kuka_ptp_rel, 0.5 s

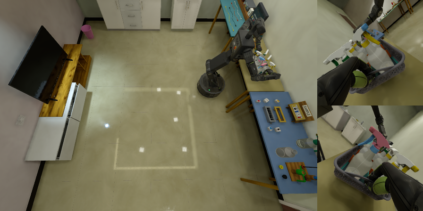R joints 42 42 -37 71 108 -86 -88, 484 -213 896, 2 32 -95, -15 94 32, 0, tips 16 44 123, 24 49 125, 6 45 122, -10 42 56, -22 42 51. L joints 71 60 -97 104 132 -31 -78, 429 140 896, 11 -31 -94, -13 94 -33, 0, tips 16 -48 123, 24 -52 125, 6 -48 124, -10 -43 56, -22 -42 51. Torso joints 460. Base. Camera -1008 -1509 2482, -1 38 -93, 100 8 2

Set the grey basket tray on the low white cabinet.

R: PTP_REL {A1 -0.22, A2 0.24, A3 0.11, A4 0.47, A5 0.09, A6 0.11, A7 0.12}
L: PTP_REL {A1 0.10, A2 0.19, A3 -0.12, A4 0.39, A5 -0.20, A6 0.20, A7 0.17}
SET_base({forward -44.1, left -36.6, turn_left -5.10})
